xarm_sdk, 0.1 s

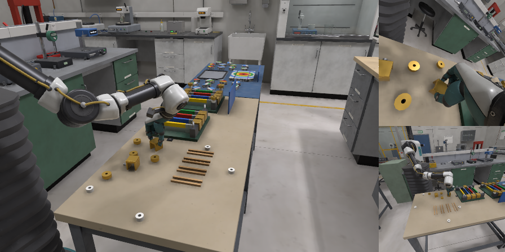R 456 -384 885, -1 0 -100, 16 99 0, 17, tips 15 24 124, 15 68 125, 6 43 68, -10 40 61, -21 39 55. Base. Camera -246 -981 1381, 77 48 -43, 53 -85 -1
arm.set_servo_cartesian([456.3, -383.7, 884.7, -179.9, -0.3, 170.9])
arm.set_gripper_position(152)
arm.move_thumb(15.0, 23.7, 124.2)
arm.move_index(14.6, 68.3, 125.3)
arm.move_middle(6.2, 43.4, 68.3)
arm.move_ring(-9.7, 40.3, 60.8)
arm.move_little(-20.6, 39.4, 55.3)
base.move(0.0, 0.0, 0.0)

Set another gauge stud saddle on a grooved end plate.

arm.set_servo_cartesian([456.2, -383.0, 889.6, -179.9, -0.3, 170.9])
arm.set_gripper_position(19)
arm.move_thumb(16.0, 38.5, 120.5)
arm.move_index(17.0, 54.1, 121.9)
arm.move_middle(6.1, 43.4, 66.3)
arm.move_ring(-9.7, 40.3, 58.6)
arm.move_little(-20.6, 39.4, 53.6)
base.move(-0.1, 0.0, 0.0)
